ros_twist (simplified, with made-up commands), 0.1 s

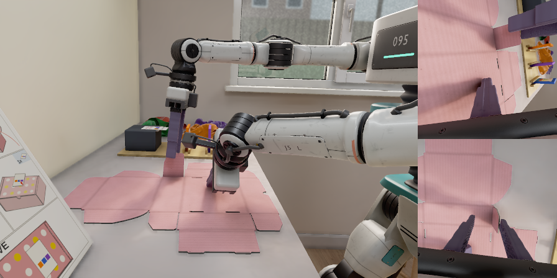R 653 -85 82, 11 4 -99, -9 -99 -5, 56. L 550 -28 17, 15 -76 -63, -1 -64 77, 0. Camera 584 652 277, -3 -98 -21, -100 3 3

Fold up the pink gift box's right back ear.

right_twist: {linear: {x: -0.001, y: 0.119, z: -0.054}, angular: {x: 0.02, y: -0.13, z: 0.00}}
right_gripper: {position: 0.056}
left_twist: {linear: {x: 0.000, y: 0.002, z: 0.000}, angular: {x: 0.00, y: 0.00, z: 0.00}}
left_gripper: {position: 0.000}
